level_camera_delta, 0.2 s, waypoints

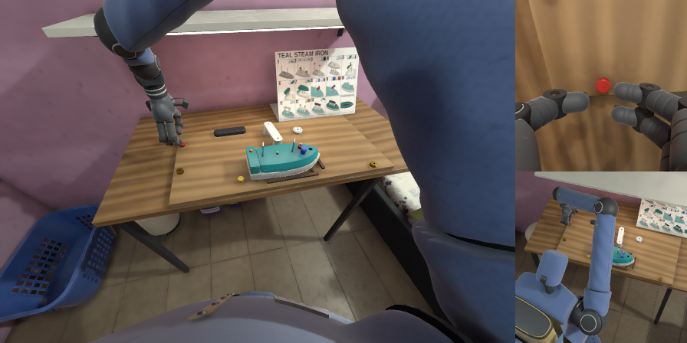R -314 416 553, -2 100 8, 5 8 -100, 26, tips 0 -25 158, 15 23 160, -15 23 160. Base. Head 3 48. Camera 479, 0 75 67, 100 0 0

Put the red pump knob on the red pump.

R500506500497500500501t500500500i500500500m500500500 B500500500 E500500
